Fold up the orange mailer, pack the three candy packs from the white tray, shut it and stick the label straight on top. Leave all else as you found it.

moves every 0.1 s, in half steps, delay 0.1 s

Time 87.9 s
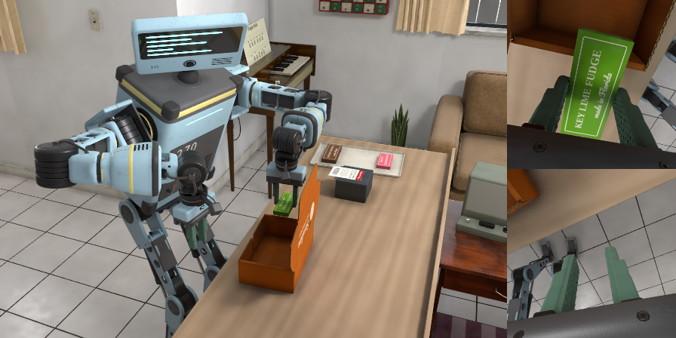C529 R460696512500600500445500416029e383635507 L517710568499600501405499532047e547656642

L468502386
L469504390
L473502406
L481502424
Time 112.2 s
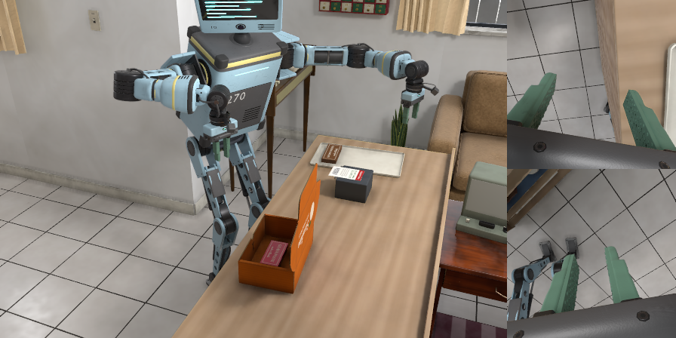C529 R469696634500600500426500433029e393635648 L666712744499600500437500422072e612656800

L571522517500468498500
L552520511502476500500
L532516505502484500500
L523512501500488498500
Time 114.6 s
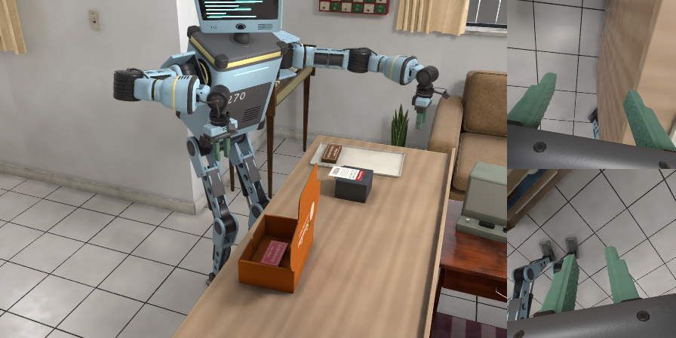C529 R469696633500600500426500433029e393635648 L671718746501600501447501415072e612658795

L420492479498532502500
L404490472500540500500
L391490469500546500500
L384490468500548502500
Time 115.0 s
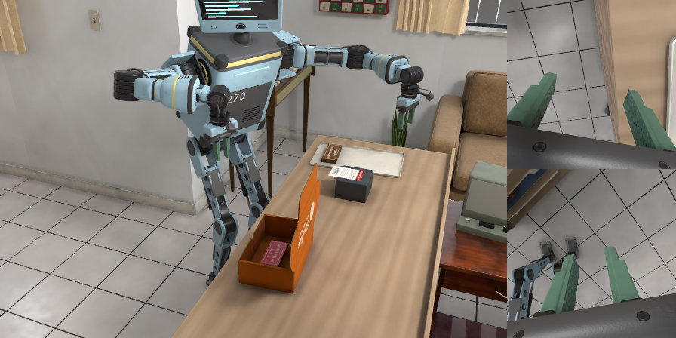C529 R469696634500600500426500433029e393635648 L650715740501600500425501434072e612658806

L382490469500548502500
L384490466500548502500
L382490467500548502500
L382490467500548502500
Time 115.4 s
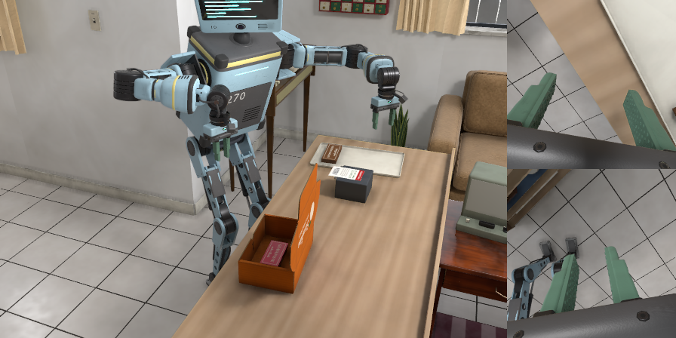C529 R469696634500600500426500433029e393635648 L624713733500600500406501465072e612659808

L382492467498548500500
L384492466498548500500
L386496468500548502500e503502456
L393510471500546502500e501504449
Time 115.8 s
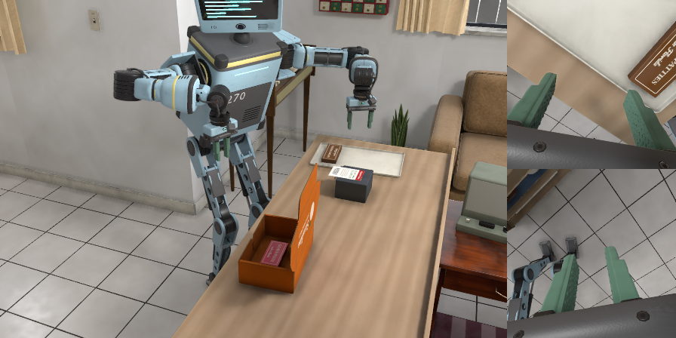C529 R469696634500600500426500433029e393635648 L599712726500600500400500502072e612660801

L399524471500544502500e500510445
L417532477500536502500e497518449
L439526483500526500500
L467516491500514500500
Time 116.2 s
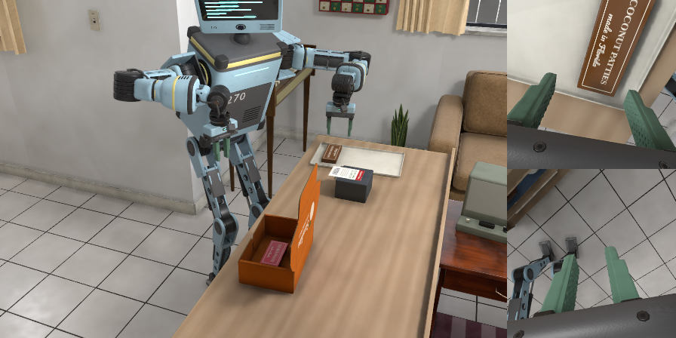C529 R469696633500600500426500433029e393635648 L580717720500600500404500529072e612663790

L489506496
hold
hold
L496514491500500500503
L491530477500500500505
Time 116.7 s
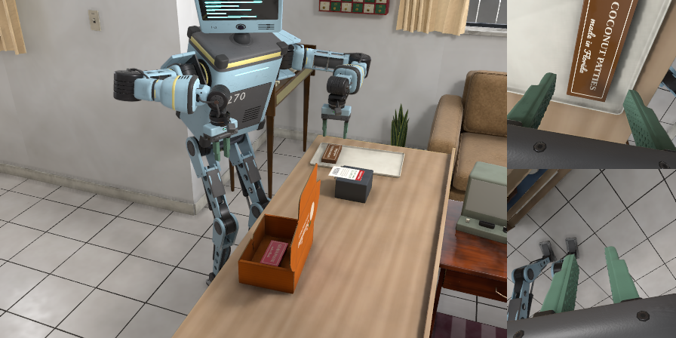C529 R469696634500600500426500433029e393635648 L579718720500600500405500531073e611664788

L487542468
L488546466
L491546477
L496540491
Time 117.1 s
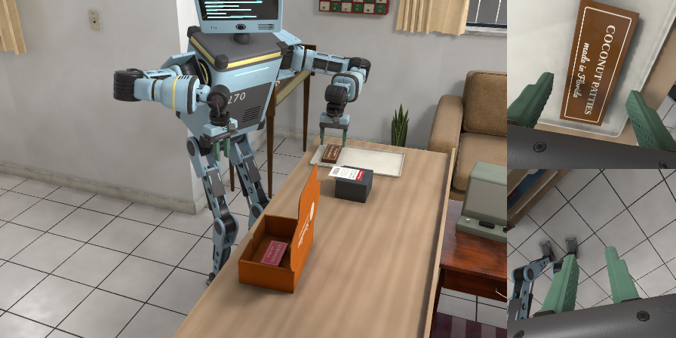C529 R469696633500600500426500433029e393635648 L576729713500600500405500531077e609669782

L499532496
L500524498
L500514500
hold
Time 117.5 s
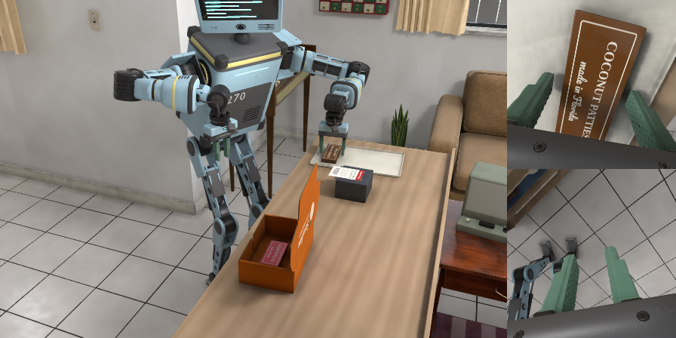C529 R469696634500600500426500433029e393635648 L576734712500600500405500531077e609672781

hold
L500500500500500500497
L500500500500500500496
hold
L500500500500500500497
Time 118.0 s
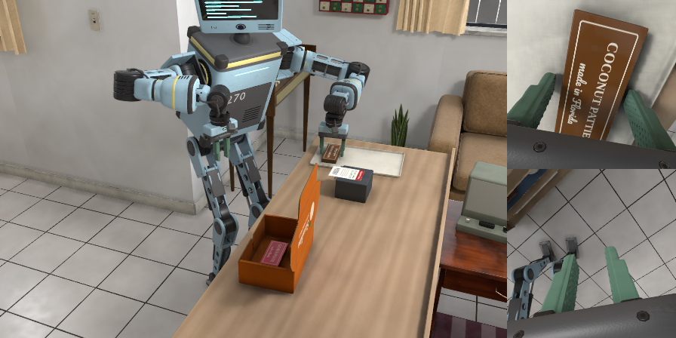C529 R469696634500600500426500433029e393635648 L576734712500600500405500531073e609672781

hold
L500500500500500500497
hold
L500500500500500500497
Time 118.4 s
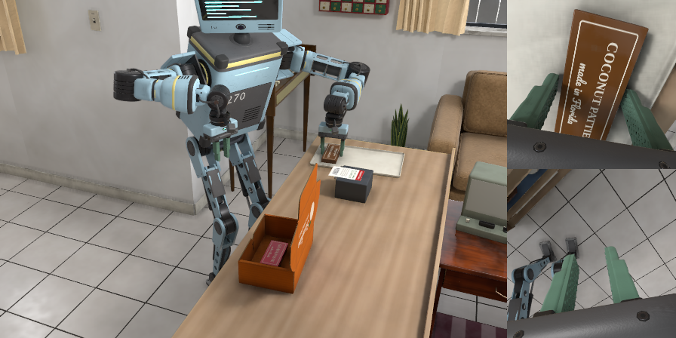C529 R469696634500600500426500433029e393635648 L576734712500600500405500531067e609672781

hold
L500500500500500500497
hold
L500500500500500500497
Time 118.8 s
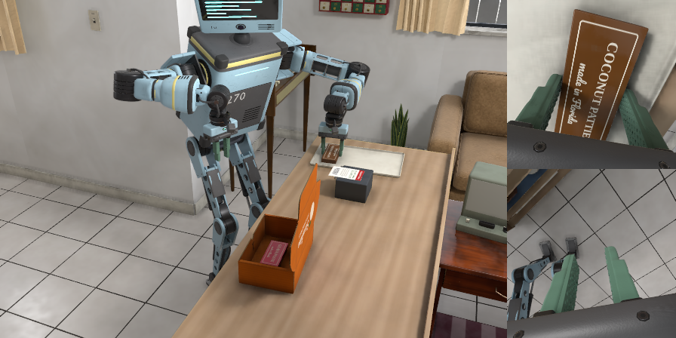C529 R469696634500600500426500433029e393635648 L576734712500600500405500531061e609672781

hold
L500500500500500500497
hold
hold
L500500500500500500496
L500500500500500500509
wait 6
L498500502
hold
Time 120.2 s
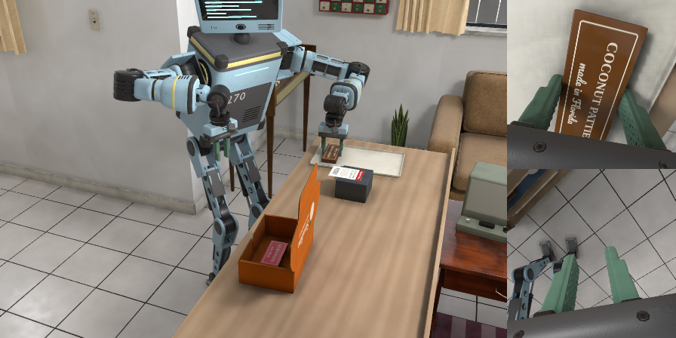C529 R469696634500600500426500433029e393635648 L576734713500600500405500531058e609672781

hold
hold
L500468500
L500434500e506466501
L500422500e508458498
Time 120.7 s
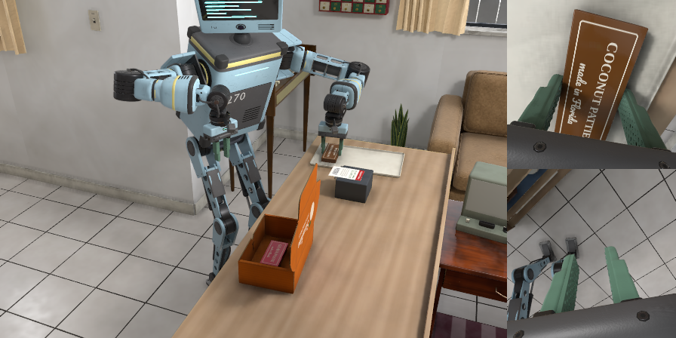C529 R469696634500600500426500433029e393635648 L576730713500600500405500531058e610668782

L500424500
L500426500
L500428500
L500458500
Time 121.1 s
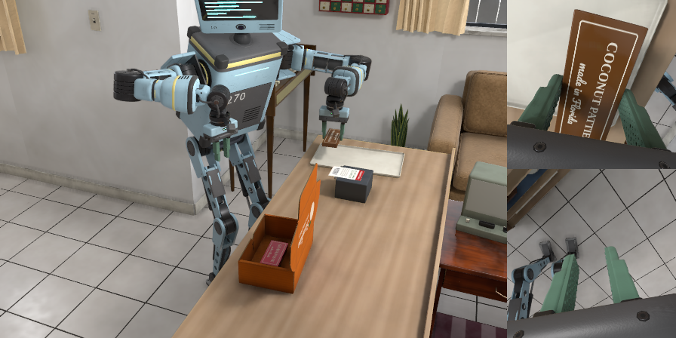C529 R469696634500600500426500433029e393635648 L576713713500600500405500531058e611661781

L500486500
hold
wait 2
B500499500
B501497501
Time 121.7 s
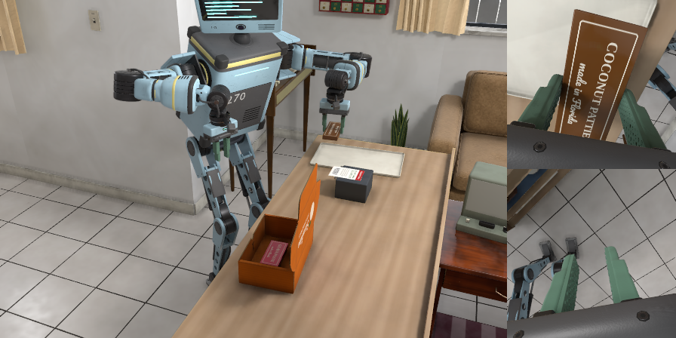C529 R469696634500600500426500433029e393635648 L576709713500600500405500531058e610660781

B501495502
B501494503
B502492504
B502490504
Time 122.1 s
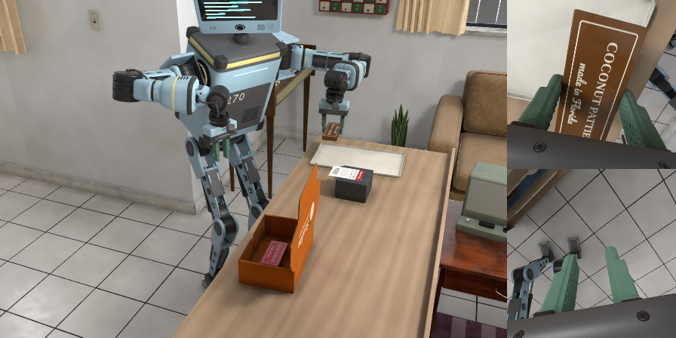C529 R468696631500600500426500433029e392635645 L574709712500600500405500530058e609660780

L500500498 B502488505
B503487506
B503485506
B503483507
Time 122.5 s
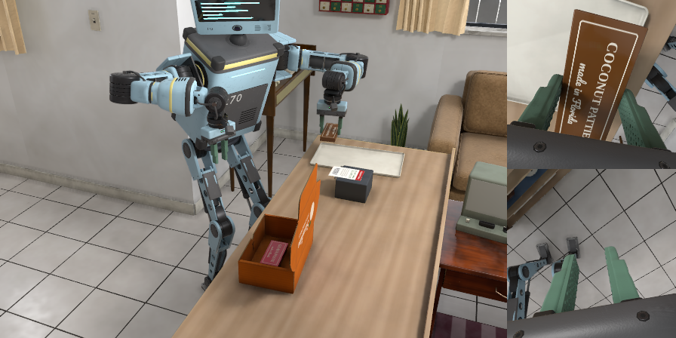C529 R467696628500600500427500432029e390635639 L572709709500600500404500529058e605660778

B504481508
B504480509
B504479509
B505477510
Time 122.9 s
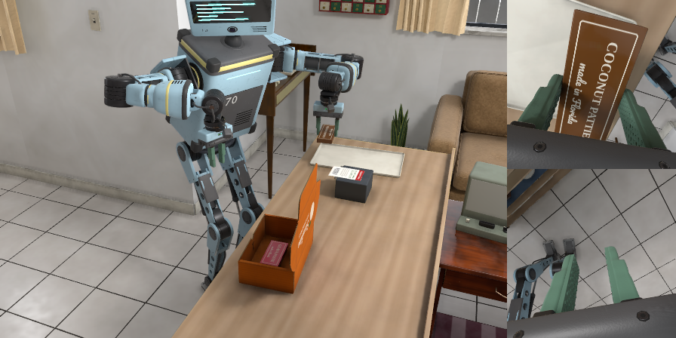C529 R465696621500600500429500430029e388635630 L568709705500600500404500526058e598660774

B505475510
B506474511
B506473512
B506472512
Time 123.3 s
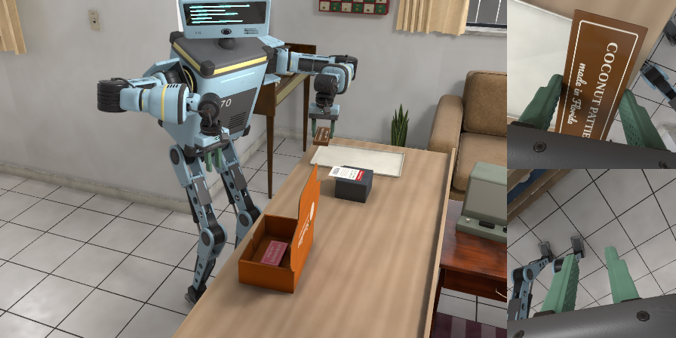C529 R462696611500600500432500427029e385635618 L562709699500600500403500523058e591660770

B506470512
B506469513
B507468514
B507467515
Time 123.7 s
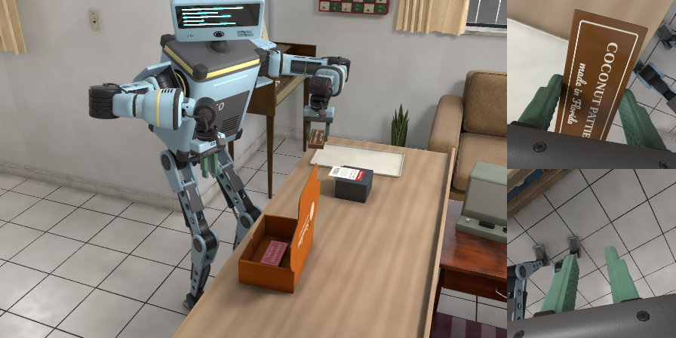C529 R460696600500600500435500424029e383635604 L555709692500600500402500519058e582660764

B507466515
B507465515
B508464515
B508463515
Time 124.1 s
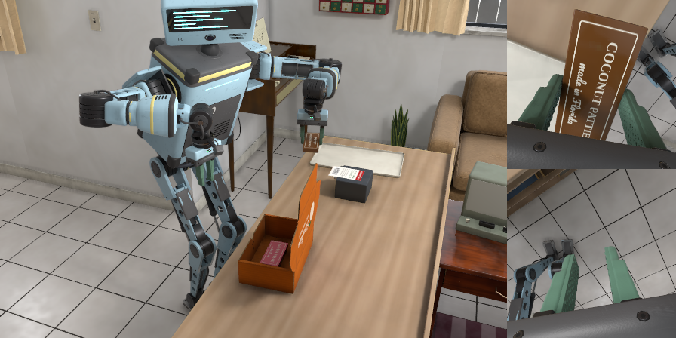C529 R457696587500600500438500421029e380635588 L549709684500600500401500514058e571660757

B508463516
B508462516
B508462517
B508461517
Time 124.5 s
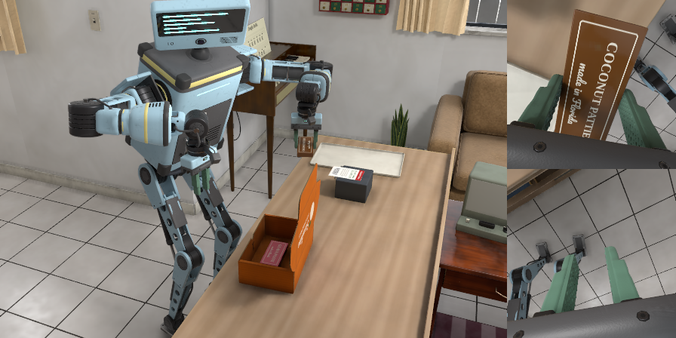C529 R456696575500600500442500419029e378635571 L543709675500600500400500510058e561660748

B509461517
B509460516
B508460517
B508460517
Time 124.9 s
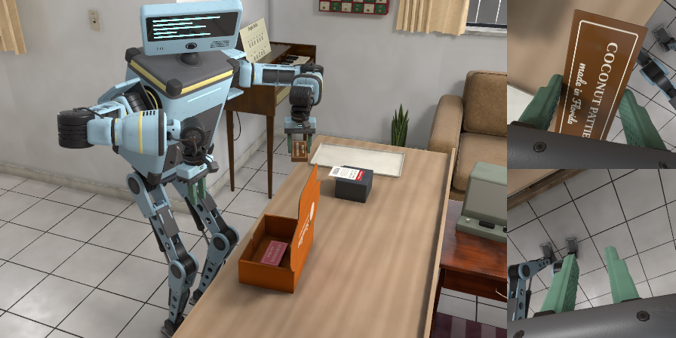C529 R455696559500600500447500415029e377635552 L536709664500600500400500504058e550660739

B509460517
B509460517
B508461517
B508461517
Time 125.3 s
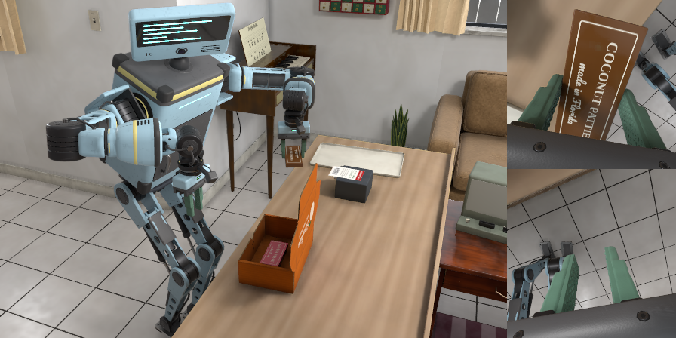C529 R454696544500600500451500413029e378635533 L529709653500600500400500499058e540660729

B508461517
B509461517
B509462516
B508462516
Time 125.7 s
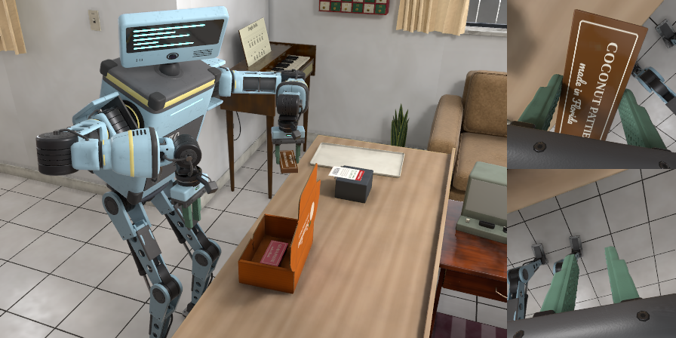C529 R455696530500600500456500410029e379635515 L524709643500600500400500493058e531660719

B507463516
B507464516
B508464515
B508465515
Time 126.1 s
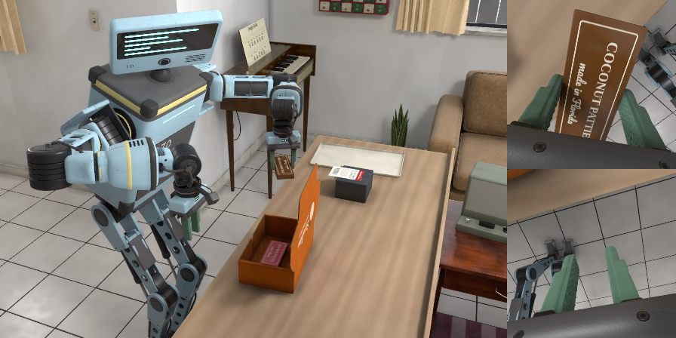C529 R455696519500600500460500408029e380635498 L520709635500600500401500489058e523660710

B507466514
B507467514
B507468514
B506470513
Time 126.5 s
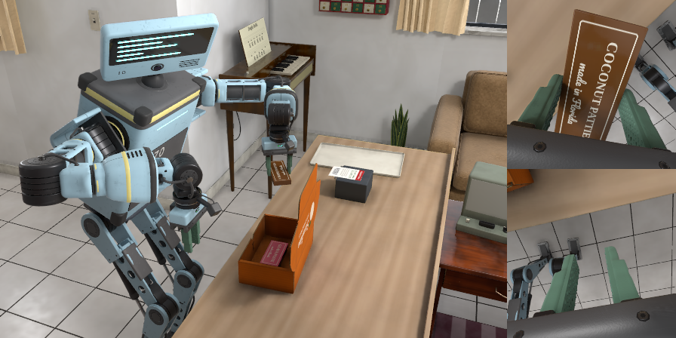C529 R457696505500600500464500407029e383635483 L516709624500600500401500484058e516660700

B506470512
B506472512
B506473512
B505474511
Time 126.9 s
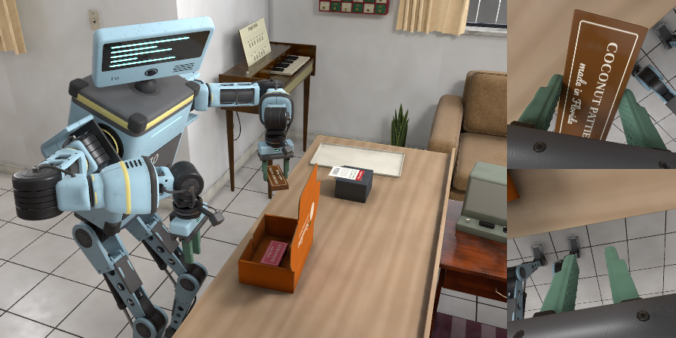C529 R458696495500600500467500405029e386635470 L513709616500600500402500481058e510660692

B505476510
B505478510
B504479509
B504480508
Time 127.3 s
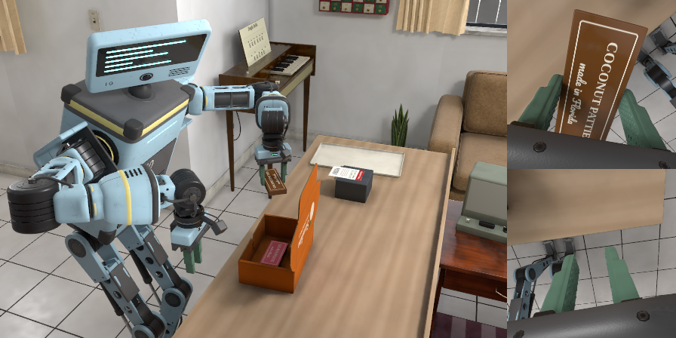C529 R460696486500600500471500404029e388635459 L511709609500600500403500477058e506660685

B504482507
B503484507
B503486507
B503487506
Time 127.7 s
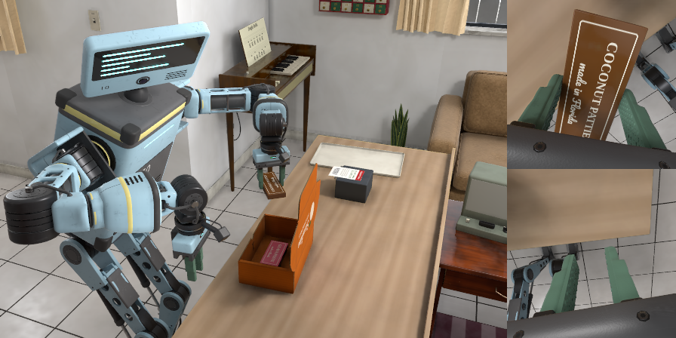C529 R462696481500600500473500404029e390635452 L510709604500600500403500475058e503660680

B502489505
B502490504
B502492503
B501494502
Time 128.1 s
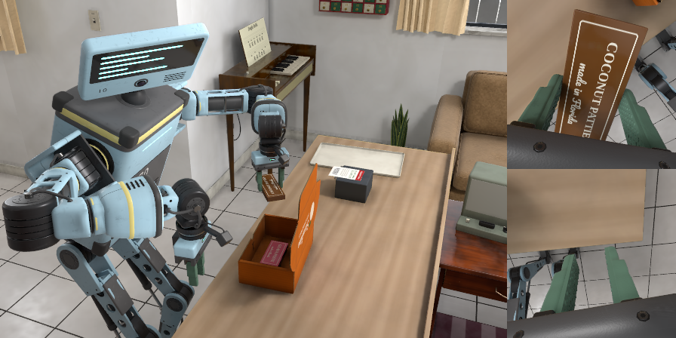C529 R463696477500600500474500403029e391635447 L509709601500600500403500474058e501660677

B500496502
hold
hold
hold
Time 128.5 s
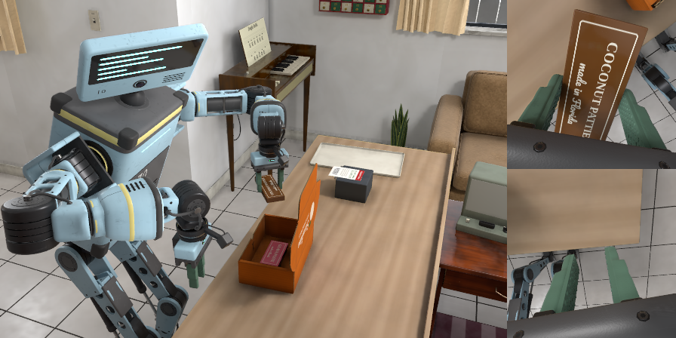C529 R463696476500600500474500403029e391635446 L508709601500600500404500474058e500660677

hold
hold
L500498500500514500500
L500498500500528500500
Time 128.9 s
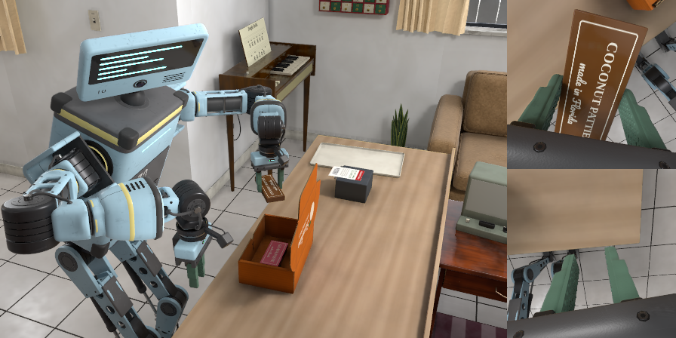C529 R463696476500600500474500403029e391635446 L508709601500600500402500478058e500660677

L500498500500538500500
L500498498500544500500
L500498492500546500500
L500498480500544500500
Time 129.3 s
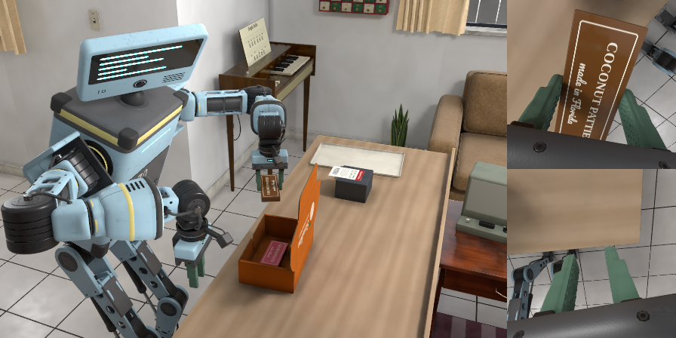C529 R463696476500600500474500403029e391635446 L509709600500600500400500510058e501661676

L501498451500536500500
L503500421500528500500e522496423
L505502401500516500500e522494405
L504502390
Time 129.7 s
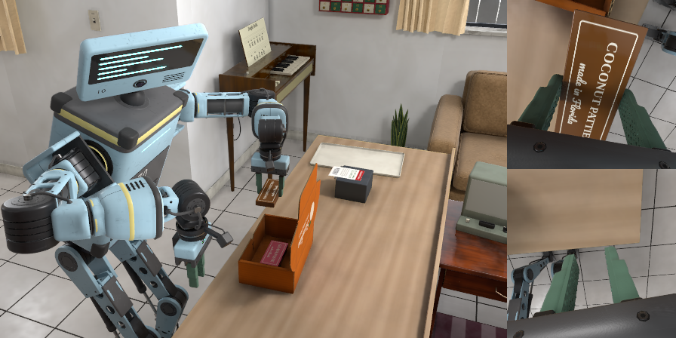C529 R463696476500600500474500403029e391635446 L509709584499600500405499531058e505660660

L504502388
L503502387
L503502387
L504502390
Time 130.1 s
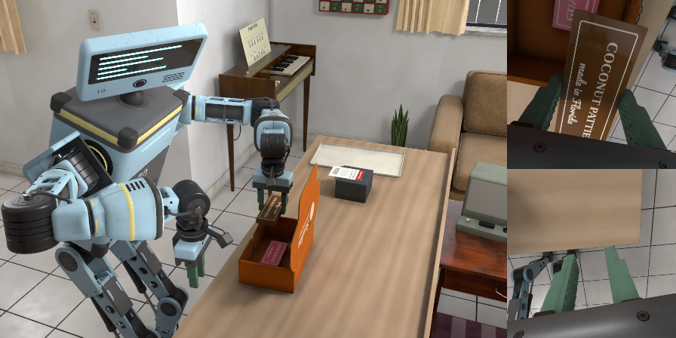C529 R463696476500600500474500403029e391635446 L510710562499600500405499532058e505661635

L503502405e483490403
L504502425
L503500458
hold
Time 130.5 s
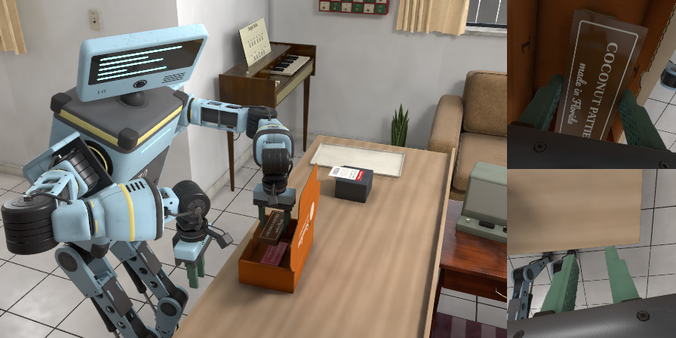C529 R463696476500600500474500403029e391635446 L510711543499600500405499531058e501659619

hold
hold
hold
hold
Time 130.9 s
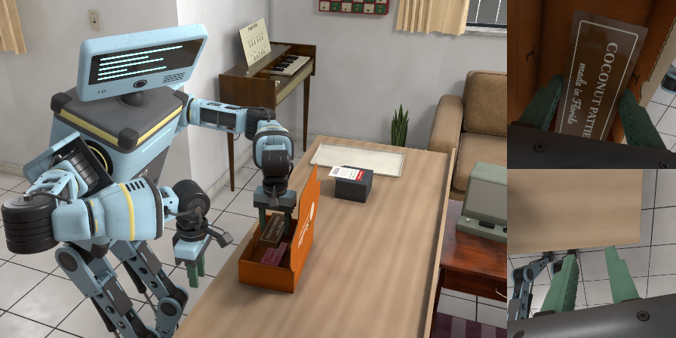C529 R463696476500600500474500403029e391635446 L511710543499600500405499531058e502659619

L500530500
L500560500
L500564500
R504498501500496500500 L500550500
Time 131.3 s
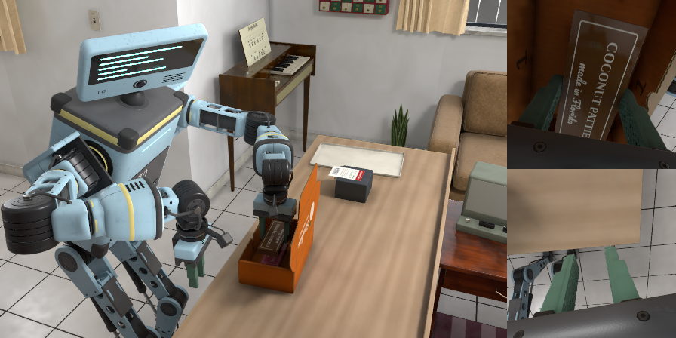C529 R463696476500600500475500403029e391635446 L511722543499600500405499531058e501665619

R520488514502482498500 L500538500
R539476528503464495500 L500530500
R558464540505448493500 L500516500
R568460548505438493500 L500504500500500500517
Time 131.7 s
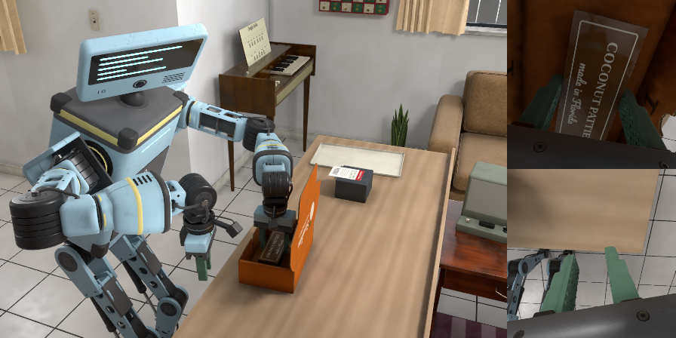C529 R473690483503600503506503400029e399632448 L511727543499600500405499531058e500668619

R571458552504434491500e563472525 L500500500
R573456551506434490500e564474529 L500496502
R572456549506436490500e562478531 L500470502
R572460547504436491500 L500440502500500500497
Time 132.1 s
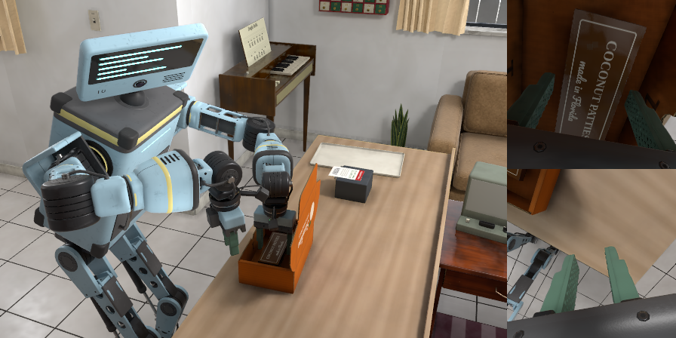C529 R487682493506599509548505412029e413627455 L511725543499600500405499531075e501667619

R574468537504436491500 L504416509496500501500e512454518
R579480523504438491500 L506410525492500502497e517454539
R587492505504442491500 L516424552485500505500e522472573
R589502493504444491500 L521446575479502509497
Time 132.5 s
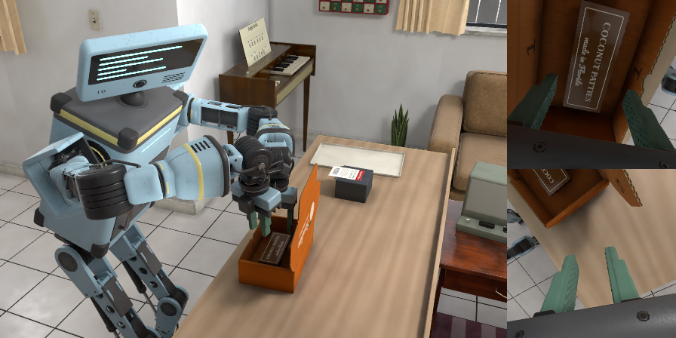C529 R504676498507598516583504444029e428627463 L512706549498600493405500531070e504659629

R579508488503452493500 L525458587475502510500
R561506490503462493500 L525460587475500510497
R533504493501478496500 L525460587475500510500
L526462588475502510497
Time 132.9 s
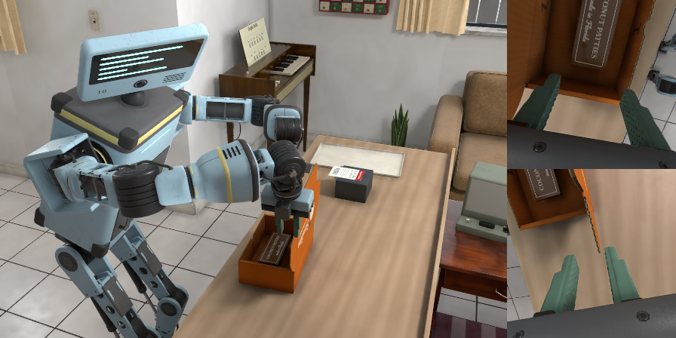C529 R518678497505598521595502470029e439632471 L518697568491596474405500532064e506661655

L530464588475502510500e480504605
R500500500 L533468585475502510497e474504596
L546470576472500510500e474510577
L560476556470500511497e479514552
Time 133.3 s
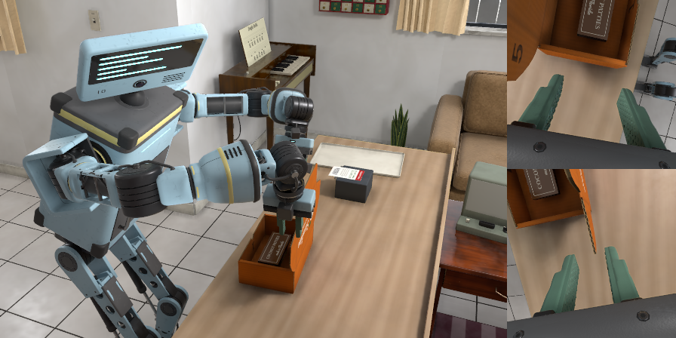C529 R518678497505598520596501470029e439632471 L526689587484588456405500533058e500662676

L575488514470502511500e498516500
L586498473472502510497e514516454
L578506456475500510500e521514436
L561504462481500506497
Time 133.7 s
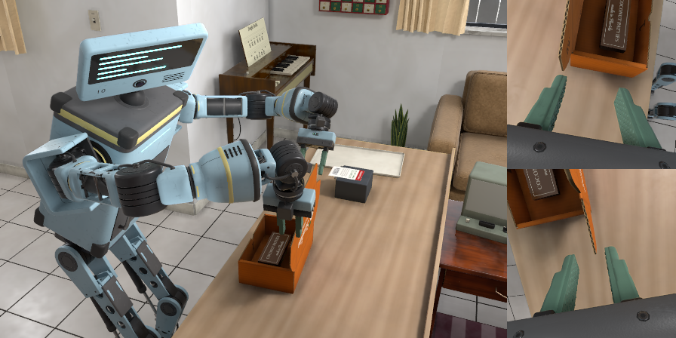C529 R518678496505598520595501470029e439632471 L545689584477574437406499534049e502666670

L534502480490500502500
L511500493498500500497
hold
L500502498500498500497
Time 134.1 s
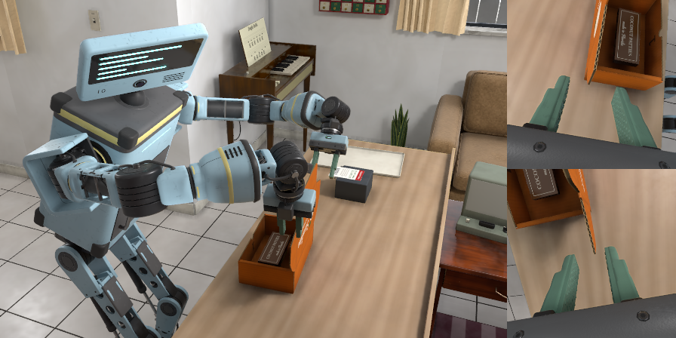C529 R518678497505598520595501470029e439632471 L548689583476572435406499534043e503666666

hold
L500500500500500500497
hold
L500500500500500500497
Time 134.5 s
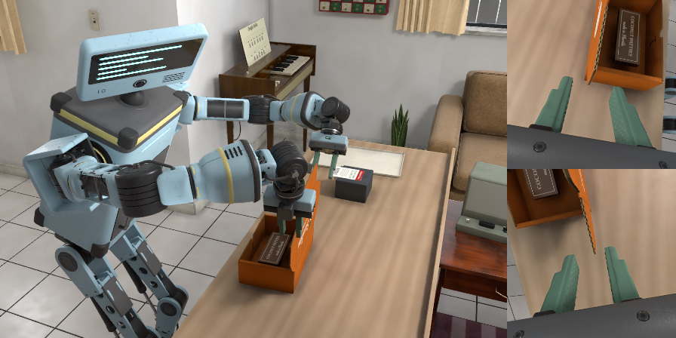C529 R518678497505598520595501470029e439632471 L548689583476572435406499534040e503666666

R500498500
L500500500500500500497
R500498500
L500500500500500500497
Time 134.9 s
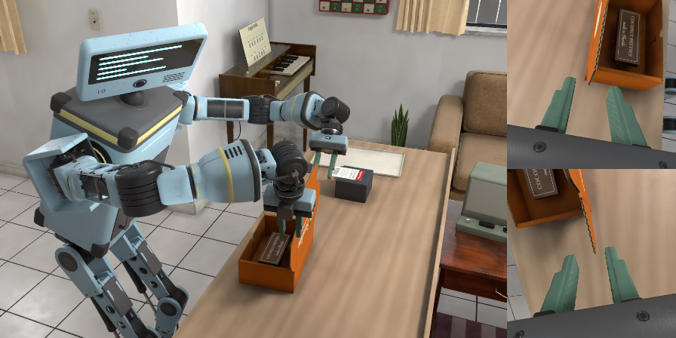C529 R518677496505598520595501470029e439632471 L548689583476572435406499534034e503666666

hold
hold
R501518504500500500497 L493512489500500500496
R500536508500500500496 L489524478500498500500
